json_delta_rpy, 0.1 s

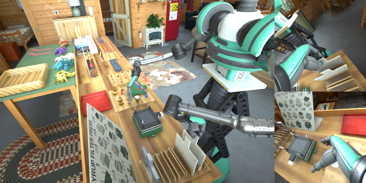R 474 -143 114, -41 61 -68, 91 33 -25, 96, tips 15 -12 123, 21 106 124, 4 106 125, -13 107 122, -28 104 102. L 264 277 174, -6 10 -99, 96 27 -4, 0, tips 15 -41 123, 24 -53 125, 6 -53 125, -10 -40 61, -21 -40 55. Base. Camera 528 661 719, -5 -81 -58, -99 10 -5

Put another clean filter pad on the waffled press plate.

{"left": {"position": {"x": 1.8, "y": -4.5, "z": 15.6}}}
